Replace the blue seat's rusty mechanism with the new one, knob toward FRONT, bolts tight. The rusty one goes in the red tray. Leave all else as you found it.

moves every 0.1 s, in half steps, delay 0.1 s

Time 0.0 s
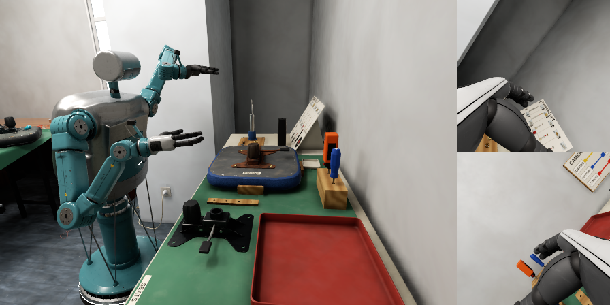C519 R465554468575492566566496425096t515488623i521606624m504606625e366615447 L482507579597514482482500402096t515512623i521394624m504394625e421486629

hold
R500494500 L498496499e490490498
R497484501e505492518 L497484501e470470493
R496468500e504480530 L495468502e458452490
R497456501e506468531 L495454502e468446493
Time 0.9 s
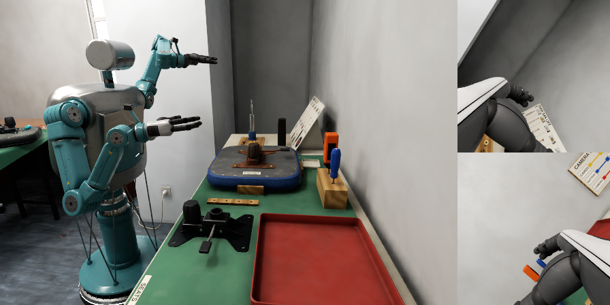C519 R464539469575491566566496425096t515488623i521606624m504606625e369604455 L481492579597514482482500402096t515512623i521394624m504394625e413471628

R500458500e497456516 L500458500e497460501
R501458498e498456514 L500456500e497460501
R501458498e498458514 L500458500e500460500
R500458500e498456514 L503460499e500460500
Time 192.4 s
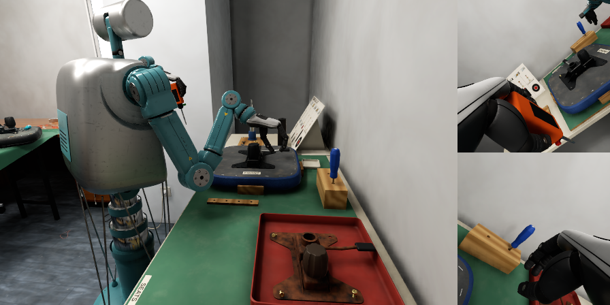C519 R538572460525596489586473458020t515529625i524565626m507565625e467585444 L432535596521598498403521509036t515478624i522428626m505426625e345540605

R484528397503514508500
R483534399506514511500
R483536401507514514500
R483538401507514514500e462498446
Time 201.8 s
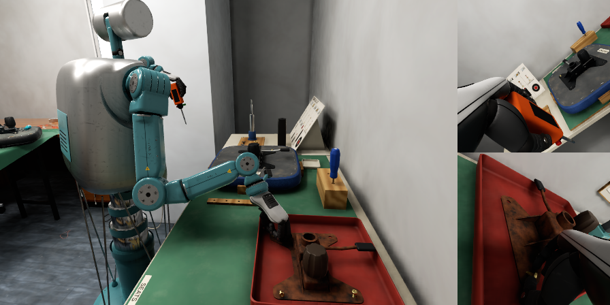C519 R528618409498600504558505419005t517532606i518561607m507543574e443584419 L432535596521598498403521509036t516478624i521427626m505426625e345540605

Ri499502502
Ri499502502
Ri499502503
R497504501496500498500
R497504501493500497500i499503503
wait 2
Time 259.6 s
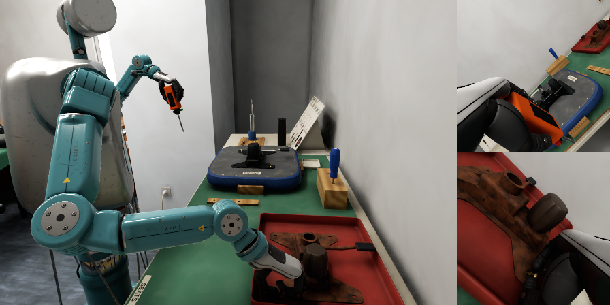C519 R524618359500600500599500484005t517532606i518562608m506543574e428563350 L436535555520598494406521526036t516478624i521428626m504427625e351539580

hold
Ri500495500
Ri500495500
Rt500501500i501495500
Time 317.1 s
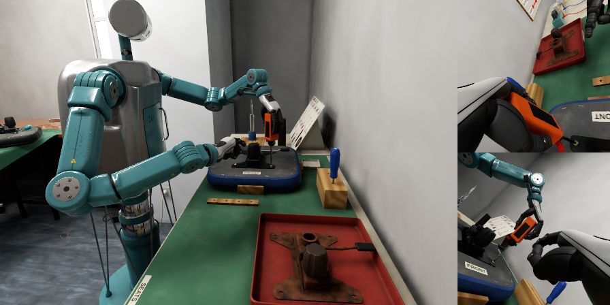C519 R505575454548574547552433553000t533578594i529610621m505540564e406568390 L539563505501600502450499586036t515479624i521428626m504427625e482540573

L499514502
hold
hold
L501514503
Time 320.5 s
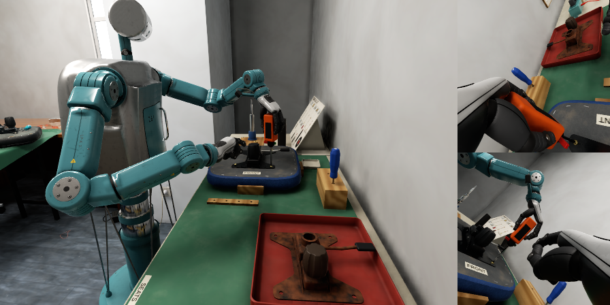C519 R505575454548574547552433553000t533578594i529610621m505540564e406568390 L539564505501600502429499570036t519478624i520427626m504428625e481542574

L502506501502468501500
L502504501500476500500t488471489m500506498
L502500501
L501498503502496501500
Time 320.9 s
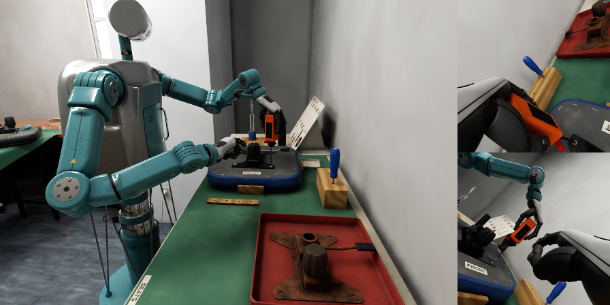C519 R505575454548574547552433553000t533578594i529610621m505540564e406568390 L540564505500600502419499558036t512478624i521428626m505427625e481543573

L501496503502492501500t494471490i500522493
L500496500500490500500
Lt497471491i500522494
hold
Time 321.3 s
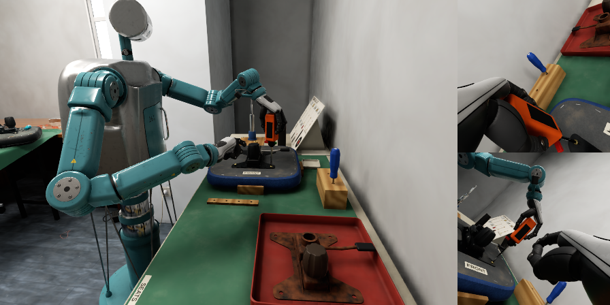C519 R505575454548574547552433553000t533578594i529610621m505540564e406568390 L540564505500600502415499553036t510478624i522428625m505426625e481543572

hold
L500498500500492500500t499471491m500508498
L500498500500480500500
L500498500502474501500t501471491
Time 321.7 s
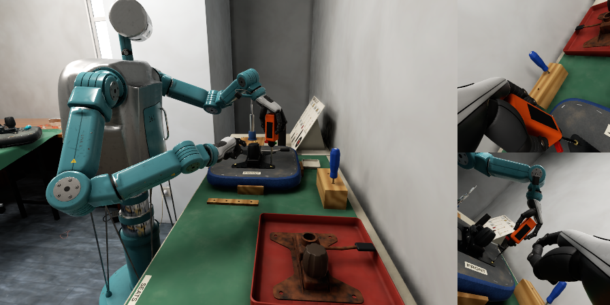C519 R505575454548574547552433553000t533578594i529610621m505540564e406568390 L540564505500600502410499544036t508478624i523429626m505426625e481543571

L499498502502476501500
R500500500 L499496502502484501500t505471491i498520494
Lt507471491
hold
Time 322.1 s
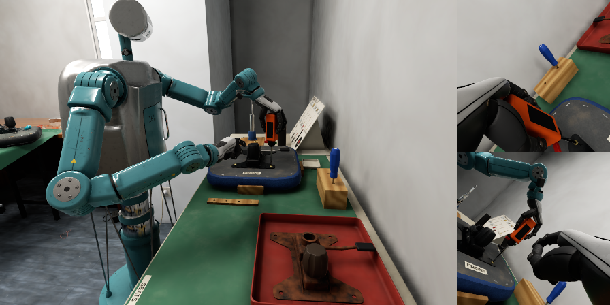C519 R505575454548574547552433553000t533578594i529610621m505540564e406568390 L540563505500600502406499535036t508478624i522429625m506425625e481543570

Lt508471492m499510498
hold
Lt508471491
L498500499
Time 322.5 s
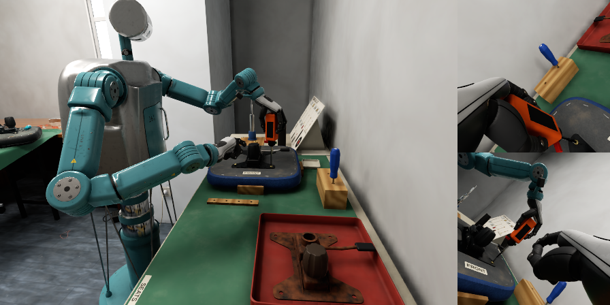C519 R505575454548574547552433553000t533578594i529610621m505540564e406568390 L540563505500600502406499535036t509478624i522429625m505426625e481543569

L496500498t508470491i498521494
hold
Lt509470491m498509498
hold
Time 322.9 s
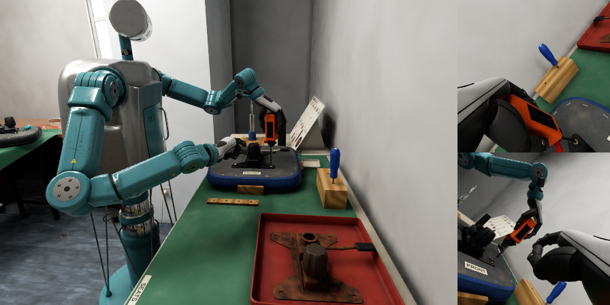C519 R505575454548574547552433553000t533578594i529610621m505540564e406568390 L540563505500600503406499535036t512479624i521428626m504426625e481543569

hold
L499486502
L499470502t506469490m500507498
L494458499500508500500
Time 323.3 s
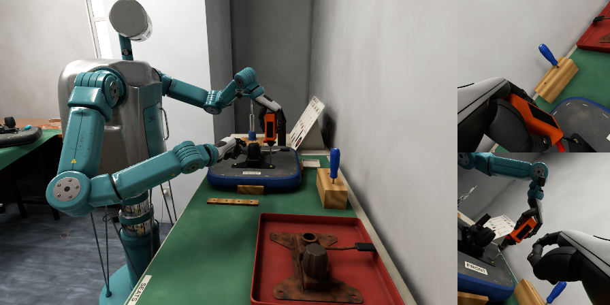C519 R505575454548574547552433553000t533578594i529610621m505540564e406568390 L539561505500600503406499535036t515479624i521428626m504427625e482542569

L486458496500516500500
L479472497500524500500
L473488497500532500500
L469496497500536500500
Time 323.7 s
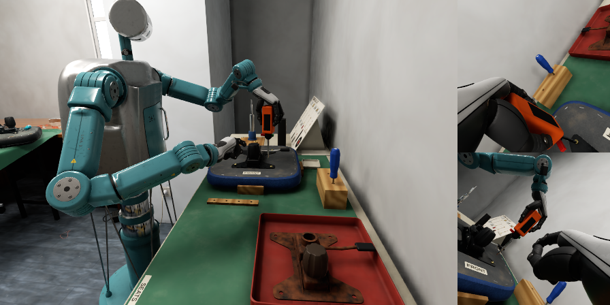C519 R505575454548574547552433553000t533578594i529610621m505540564e406568390 L535555504500600503414499550036t516479624i521428626m504427625e482540571

L467498496500538500500
L467498496500538500500
L467500496501536498500t502469490m500506498e495502522
L469500497501536498500
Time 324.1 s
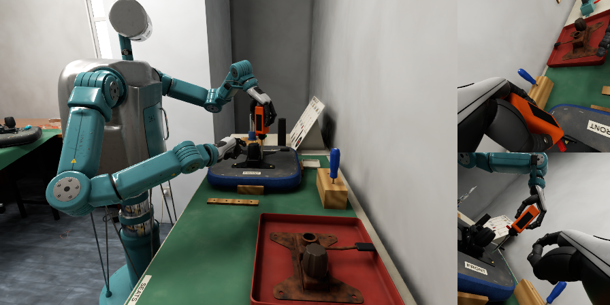C519 R505575454548574547552433553000t533578594i529610621m505540564e406568390 L528555504502600503430499572036t516479624i521428626m504427625e481542576

L469500497500536500500
L466500498500536500500
L463500499500536500500
L450500509500534500500
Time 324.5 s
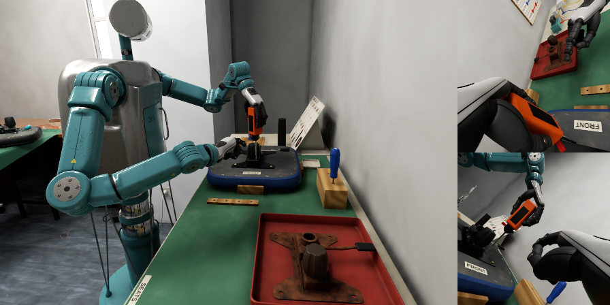C519 R505575454548574547552433553000t533578594i529610621m505540564e406568390 L521556503504600502452500588036t515479624i521428626m504427625e480543579

L438502521500532500500
L431506528502526501500
L432506531502518501500
L441506529501512503500
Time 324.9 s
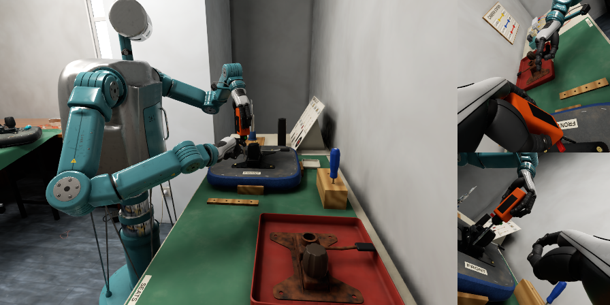C519 R505575454548574547552433553000t533578594i529610621m505540564e406568390 L508557508504600502470499595036t515478624i521428626m504427625e476546586

L455504524499508502500
L475502513
L491500505
hold
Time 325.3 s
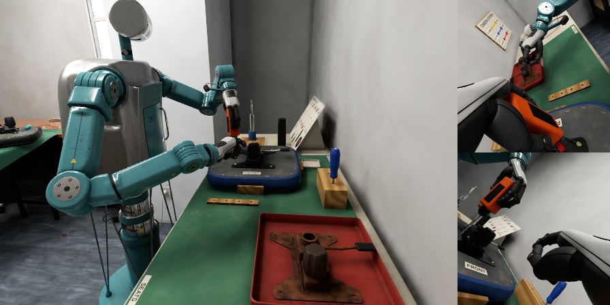C519 R505575454548574547552433553000t533578594i529610621m505540564e406568390 L501558511504600501473500596036t515479624i521428626m504427625e473548590

hold
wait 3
L503498499
hold
hold
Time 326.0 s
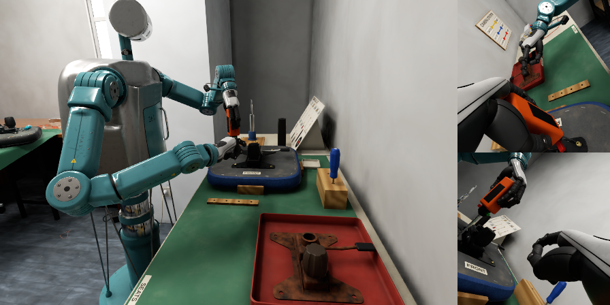C519 R505575454548574547552433553000t533578594i529610621m505540564e406568390 L502558511504600502473500596036t515479624i521428626m504427625e473547590

hold
L500502500
L502512501
L502514501497502501500
hold
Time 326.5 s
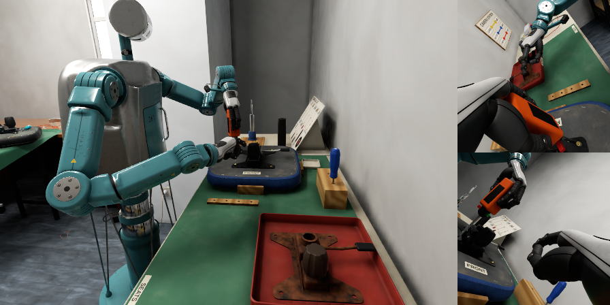C519 R505575454548574547552433553000t533578594i529610621m505540564e406568390 L502560511504600501473500596036t515479624i521428626m504427625e472549591

L500502500500500500500
L500504500
L500506500
L500506500
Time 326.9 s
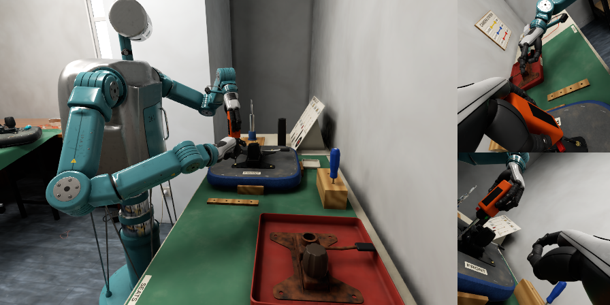C519 R505575454548574547552433553000t533578594i529610621m505540564e406568390 L502561511503600501474500596036t515479624i521428626m504427625e472549591

L500506500
L500506500
L500504500
L500506500
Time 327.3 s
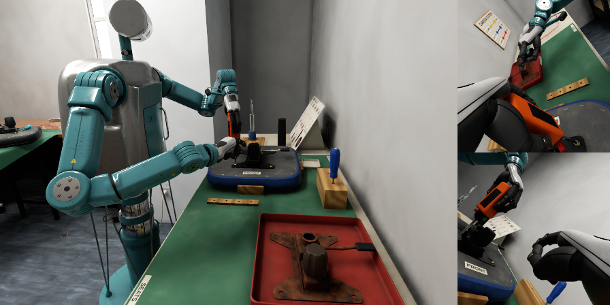C519 R505575454548574547552433553000t533578594i529610621m505540564e406568390 L502562511503600501474500596036t515478624i521428626m504427625e471550591

L500508500
L500510500
hold
hold
L499510502
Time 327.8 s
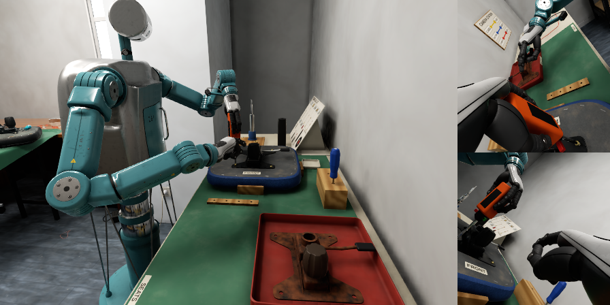C519 R505575454548574547552433553000t533578594i529610621m505540564e406568390 L502562511504600501473500596036t515478624i521428626m504427625e471550591

hold
Lt505470490i500523493
L502510501
L502510501
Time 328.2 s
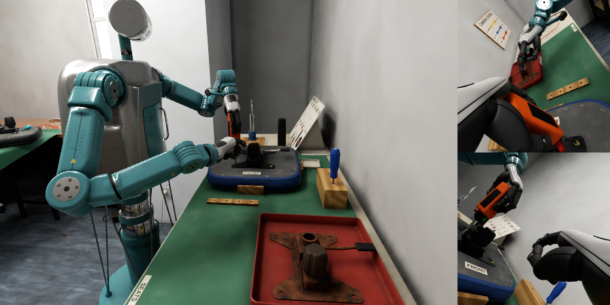C519 R505575454548574547552433553000t533578594i529610621m505540564e406568390 L502563511504600501473500596036t515478624i521428626m504427625e471550591

hold
hold
hold
hold
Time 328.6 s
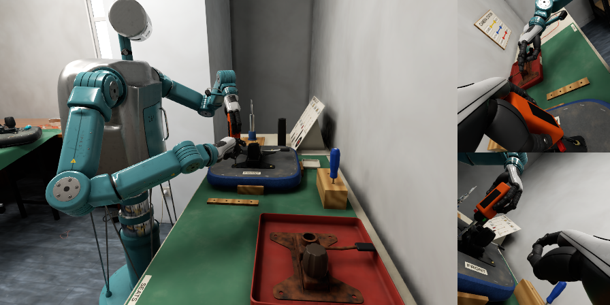C519 R505575454548574547552433553000t533578594i529610621m505540564e406568390 L502563511504600501473500596036t516478624i522428626m504427625e471550591

L499510502
hold
hold
L500510500
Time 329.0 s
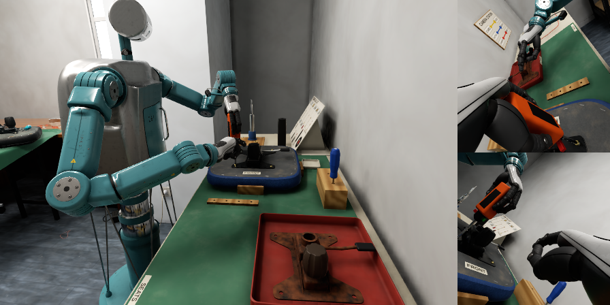C519 R505575454548574547552433553000t533578594i529610621m505540564e406568390 L502563511504600500473501596036t516478624i522428626m504427625e471550591

hold
hold
hold
L499510502
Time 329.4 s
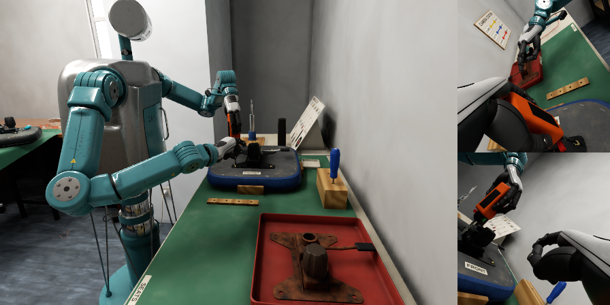C519 R505575454548574547552433553000t533578594i529610621m505540564e406568390 L502563511504600501473500596036t516478624i522428626m504427625e471550591

hold
L500510500
hold
L500512500
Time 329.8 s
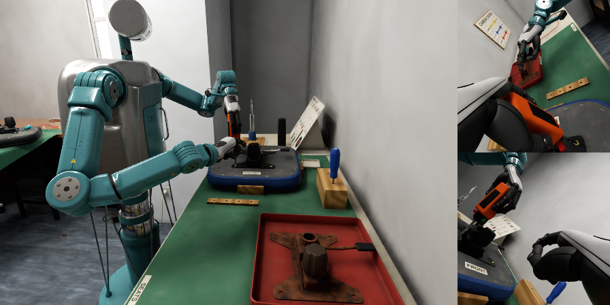C519 R505575454548574547552433553000t533578594i529610621m505540564e406568390 L502563511504600500473501596036t516478624i522428626m504427625e471550591

Lt502470491
hold
L501510503
hold
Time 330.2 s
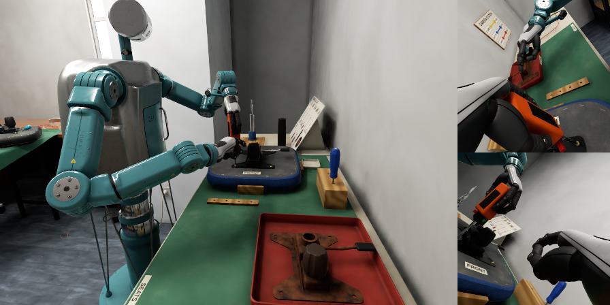C519 R505575454548574547552433553000t533578594i529610621m505540564e406568390 L502563511504600500473501596036t515478624i522428626m504427625e471550591

hold
hold
L499510502
hold
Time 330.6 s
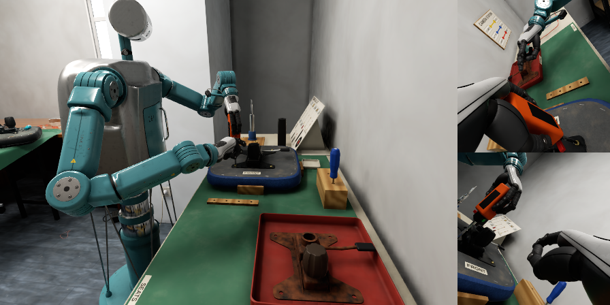C519 R505575454548574547552433553000t533578594i529610621m505540564e406568390 L502563511504600501473500596036t515479624i522428626m504427625e471550591

L500510500
hold
L500512500
Lt505470490
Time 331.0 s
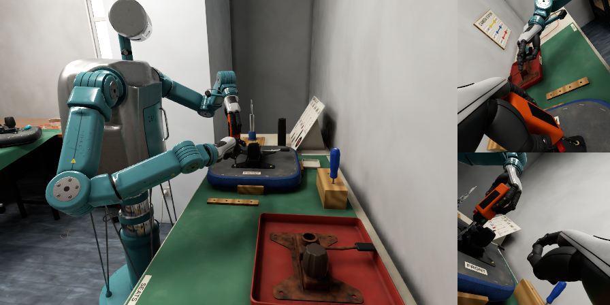C519 R505575454548574547552433553000t533578594i529610621m505540564e406568390 L502564511504600500473501596036t515479624i522428626m504427625e471550591

hold
hold
hold
hold
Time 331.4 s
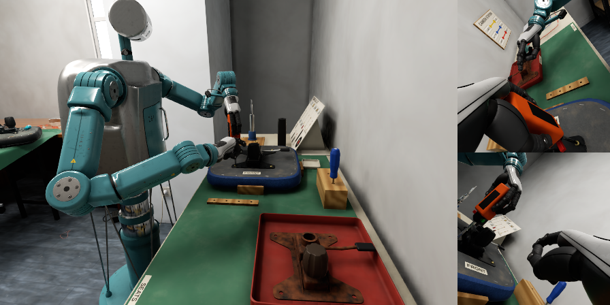C519 R505575454548574547552433553000t533578594i529610621m505540564e406568390 L502564511504600500473501596036t516478624i522428626m504427625e471551591

hold
hold
L499510502
L499512502t499470491
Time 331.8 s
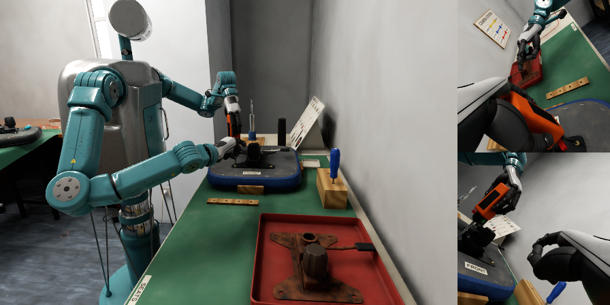C519 R505575454548574547552433553000t533578594i529610621m505540564e406568390 L503564511504600500473501596035t520478624i521427626m504428625e471551591

Lt496471491m500504499
hold
Lt492470491i500523493
Lt489470491
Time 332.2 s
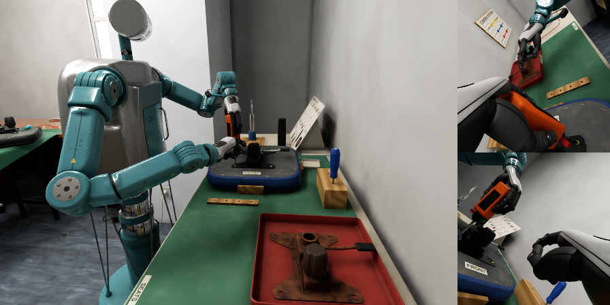C519 R505575454548574547552433553000t533578594i529610621m505540564e406568390 L503564511504600500472501596034t527478624i520427626m504431624e471551591

Lt485470491m500501500
hold
Lt484470491m501501500
Lt483470490
hold
L498508499t481470490
L498502499
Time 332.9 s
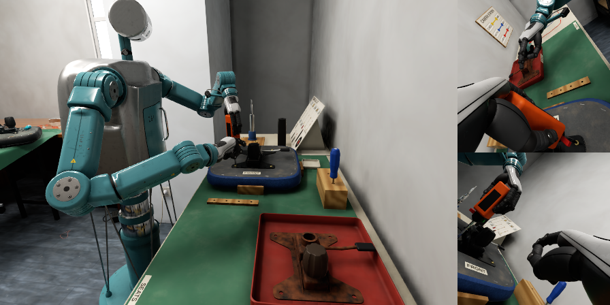C519 R505575454548574547552433553000t533578594i529610621m505540564e406568390 L503564511503600501471500596034t526478624i519427625m504431624e471551591

L500500500500498500500
L500500500500486500500
L500500500499476497500
L503500499499474497500t484470490i502525493
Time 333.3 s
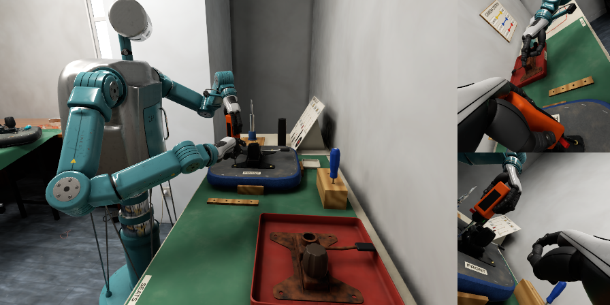C519 R505575454548574547552433553000t533578594i529610621m505540564e406568390 L502564511503600501457500590036t519478624i520427626m505428625e470551591

L503500499500472500500
L503500499500472500500
L500498500500480500500t489471489i499523493m500506498
L500494500
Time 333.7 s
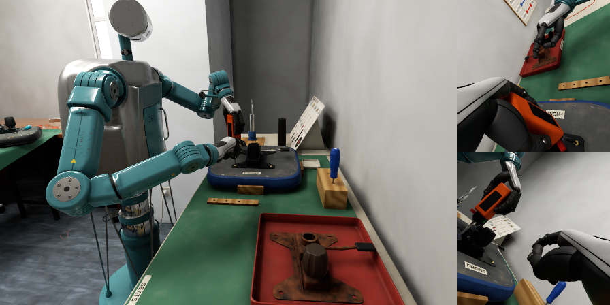C519 R505575454548574547552433553000t533578594i529610621m505540564e406568390 L502564511503600502441500580036t512478624i522428626m505427625e470552590

L502492501500496500500
L502492501500490500500t494471491
L502492501501490498500
Lt497471491i499522494
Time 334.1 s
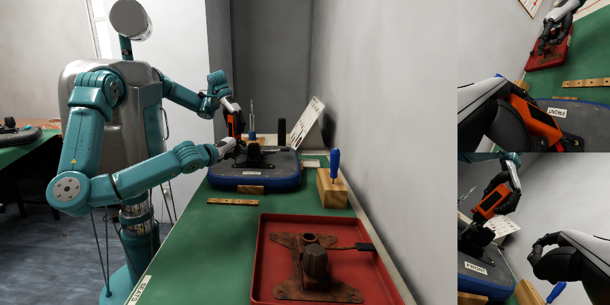C519 R505575454548574547552433553000t533578594i529610621m505540564e406568390 L503564511503600502435500576036t510478624i522428625m505426625e470552589

hold
Lt499471491
hold
L498492499500496500500t501471491
L498492499500484500500
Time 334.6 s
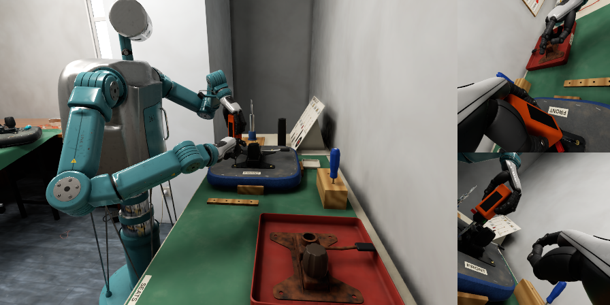C519 R505575454548574547552433553000t533578594i529610621m505540564e406568390 L503564511503600502434500575036t510478624i522428626m505426625e470553589

L498492499500476500500
L500492500500474500500t503471491m499508498
L500500500502480501500t508471492i498520494m499510498
hold
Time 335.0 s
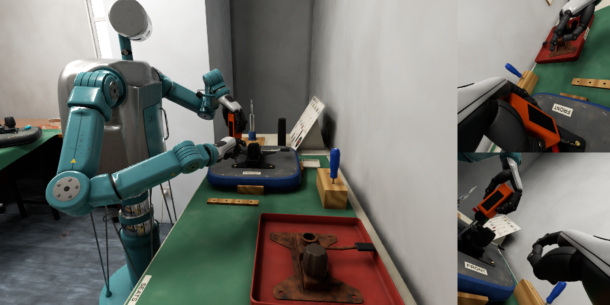C519 R505575454548574547552433553000t533578594i529610621m505540564e406568390 L503563511502600502422500562035t507478624i523429626m505425626e471553586

Lt510471492m499510497
hold
Lt509470491m499509497
L500490500
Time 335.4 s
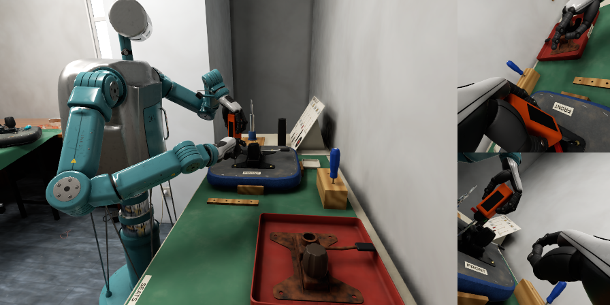C519 R505575454548574547552433553000t533578594i529610621m505540564e406568390 L503563511502600503422500562036t510479624i522429626m505426625e471553586

L499474502t509470491
L500462509
L503458519500504500500
L506470546500512500500
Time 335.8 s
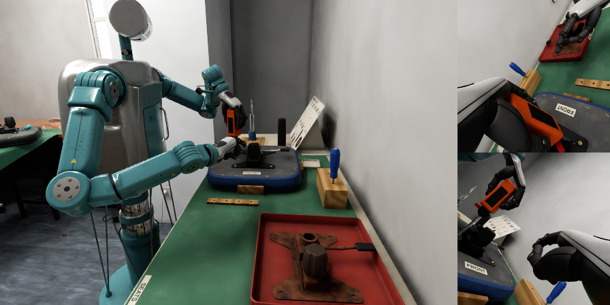C519 R505575454548574547552433553000t533578594i529610621m505540564e406568390 L503555514503600502423500564036t514479624i522429626m505427625e473550586

L511488575499520502500
L516502599499524502500
L517506606499528502500t506469490i498521493m500506498
L516506608499528502500
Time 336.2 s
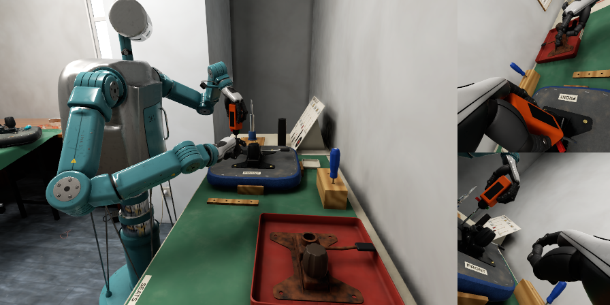C519 R505575454548574547552433553000t533578594i529610621m505540564e406568390 L506556532502600501434500575036t514479624i522428626m505427625e465548604

L516506608499528502500
L516506603499526502500
L516504592499524502500
L513502576499520502500
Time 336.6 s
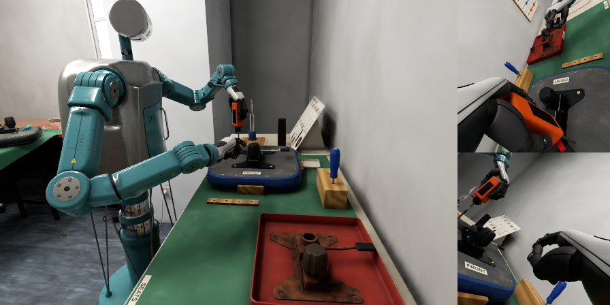C519 R505575454548574547552433553000t533578594i529610621m505540564e406568390 L509557553501600500450501586036t516478624i521428626m505427625e453544617

L508502560502516501500
L505502539502510501500
hold
L501498503
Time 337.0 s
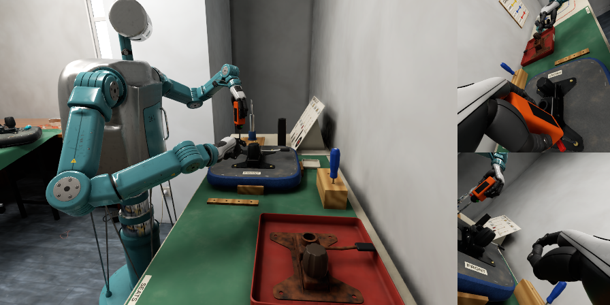C519 R505575454548574547552433553000t533578594i529610621m505540564e406568390 L510558562500600500457500590036t516478624i521428626m505427625e450543620

hold
L500498500
L502506496501500498500
L504514491502500495500
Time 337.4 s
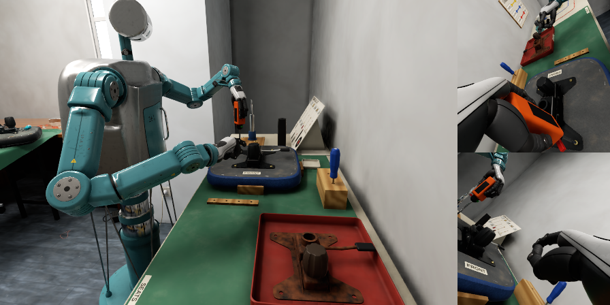C519 R505575454548574547552433553000t533578594i529610621m505540564e406568390 L511559562501600500457500590036t516478624i521428626m505427625e450543620

L504512491
L502504495
L501502498499500497500
L500504500
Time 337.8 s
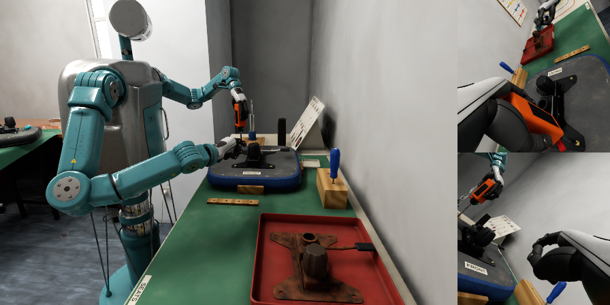C519 R505575454548574547552433553000t533578594i529610621m505540564e406568390 L511560561503600501457500590036t516478624i521428626m505427625e450544620

L500506500
L500506500
L500506500
L500506500
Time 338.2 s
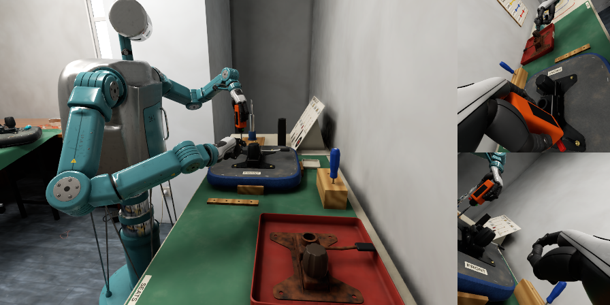C519 R505575454548574547552433553000t533578594i529610621m505540564e406568390 L511562561503600501457501590036t516478624i521428626m505427625e449544620

L500508500
L500510500
hold
L499510502
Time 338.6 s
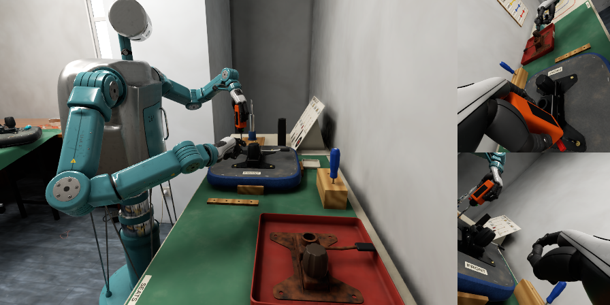C519 R505575454548574547552433553000t533578594i529610621m505540564e406568390 L511562560504600501457501590036t516478624i521427625m505427625e449544620

hold
L500512500
hold
hold
